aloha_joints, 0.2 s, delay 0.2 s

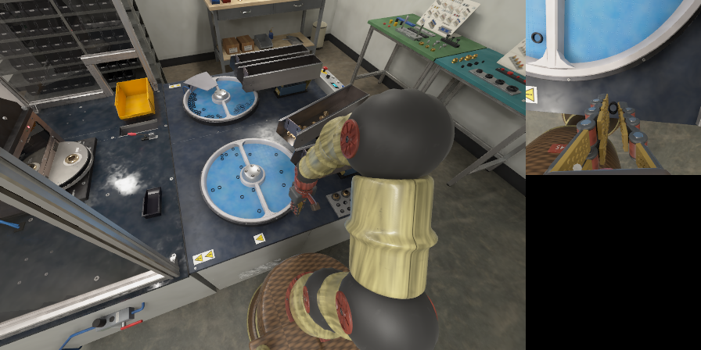R joints 17 -8 45 118 -2 26 -24, 366 -107 94, 0 -2 -100, 16 -99 2, 13. Torso joints 260. Base. Camera 43 166 899, 55 -19 -81, -33 -94 0
[0.297, -0.146, 0.777, 2.063, -0.040, 0.445, -0.417, 0.10, 0.260, 0.000, 0.000, 0.000]

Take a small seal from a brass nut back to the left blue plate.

[0.158, 0.020, 0.782, 1.895, 0.005, 0.449, -0.354, 0.09, 0.260, 0.000, 0.000, 0.000]
